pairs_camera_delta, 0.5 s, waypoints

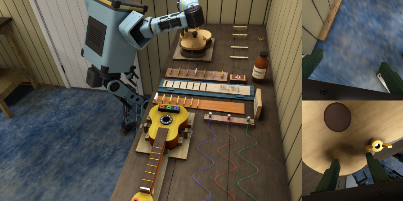R 234 -481 1745, 10 75 66, -52 61 -60, 51. L -141 -187 2435, 61 63 49, -12 68 -72, 110. Base. Camera 1825, -10 -74 -66

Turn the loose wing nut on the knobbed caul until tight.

R: position x=+30 y=+17 z=-23 rotation rx=-0.6 ry=-5.1 rz=-4.6 | L: position x=+0 y=+0 z=+0 | base forward=+0 left=+0 turn_left=+0.0
